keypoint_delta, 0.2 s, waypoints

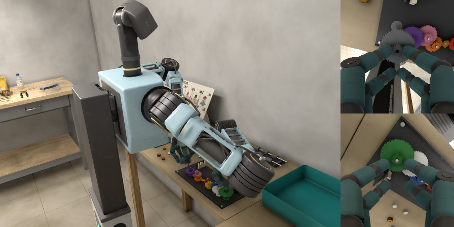R 164 655 928, 0 100 0, -95 0 31, 20, tips 19 -18 131, 19 18 131, -19 18 131, -19 -18 131. L 1 643 1094, 1 100 0, 75 0 -67, 11, tips 18 14 131, 19 -14 131, -19 -9 129, -19 8 129. Base. Camera 727, -3 36 93, 100 8 0

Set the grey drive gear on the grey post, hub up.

R500500500496500502505500499t500500500i500500500m500500500r500500500 L492504493489499507507499492t500497499i500505498m500500500r500500500 B500500500
